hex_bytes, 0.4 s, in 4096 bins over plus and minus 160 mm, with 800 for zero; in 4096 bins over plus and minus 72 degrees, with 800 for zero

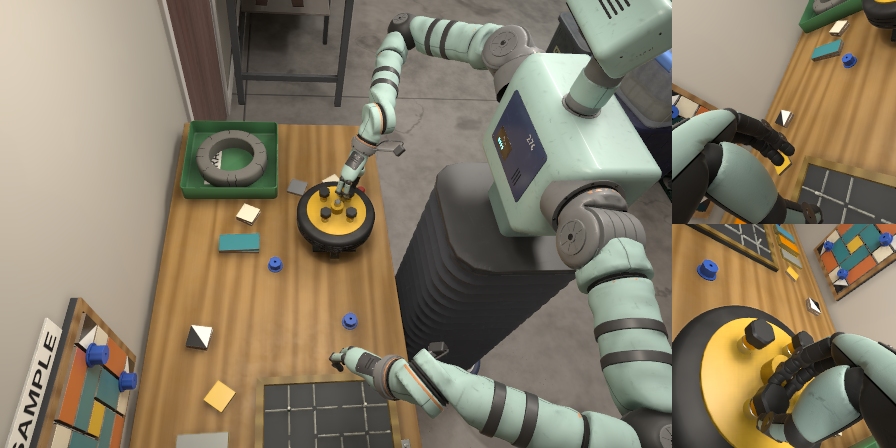R 114 893 712, 1 100 1, -64 2 -77, 20, tips 12 23 104, 21 57 105, 5 56 105. L 108 795 219, 1 100 0, 86 -1 -51, 47, tips 13 -9 105, 20 -69 106, 6 -69 105. Base. Camera 1898, 7 83 56, 100 -9 0

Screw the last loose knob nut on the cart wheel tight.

7FF8087F27F7809D5FEF58008008008008008008008008007FD8098018008008006AE800800800800800800800800800800800800
